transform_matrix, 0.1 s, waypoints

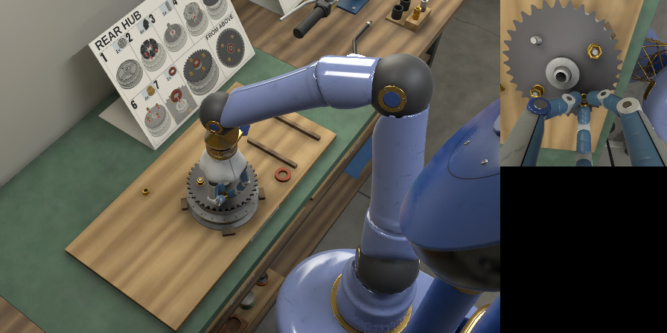R 421 23 114, 0 0 -100, -95 30 0, 9, tips 0 -11 146, 11 7 146, -12 7 146. Camera -63 538 1157, 37 -46 -80, -77 -63 0
matrix: -0.303 -0.953 0.001 0.421 -0.953 0.303 -0.002 0.023 0.002 -0.002 -1.000 0.114; gripper: 0.009; thumb: 0.000 -0.011 0.146; index: 0.011 0.007 0.146; middle: -0.012 0.007 0.146

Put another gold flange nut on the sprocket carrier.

matrix: -0.930 -0.369 0.000 0.421 -0.369 0.930 -0.002 0.023 0.001 -0.002 -1.000 0.114; gripper: 0.000; thumb: 0.000 -0.004 0.142; index: 0.002 0.002 0.141; middle: -0.003 0.003 0.141
